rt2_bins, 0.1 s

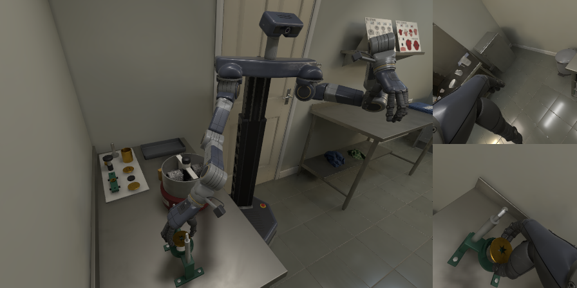R 654 -444 125, 1 -2 -100, 34 -94 2, 53, tips 16 12 125, 23 81 125, 6 81 125, -10 43 57, -21 41 53. L 488 253 498, 0 0 -100, -100 0 0, 96, tips 15 12 123, 21 -106 124, 4 -106 125, -13 -107 122, -28 -104 102. Base. Camera 1101 -406 734, -86 12 -49, 12 99 4

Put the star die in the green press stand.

0 128 128 127 128 128 128 152 128 128 128 128 128 128 128 128 128 128 128 128 128 128 128 128 128 128 128 128 128 0 128 128 128 128 128 128 128 128 128 128 128 128 128 128 128 128 128 128
